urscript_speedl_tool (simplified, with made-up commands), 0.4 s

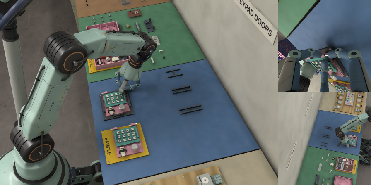R -130 915 852, -43 90 -8, 62 23 -75, 18, tips 0 -17 133, 15 9 132, -15 9 132. Base. Camera 936, -5 74 67, 100 6 0

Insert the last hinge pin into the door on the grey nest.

speedl(in_tool([-0.006, -0.005, 0.003, 0.00, 0.00, 0.00]), a=5)
rq_move(222)
set_thumb([0.000, 0.000, 0.000])
set_index([0.000, 0.000, 0.000])
set_middle([0.000, 0.000, 0.000])
set_base([0.000, 0.000, 0.000])
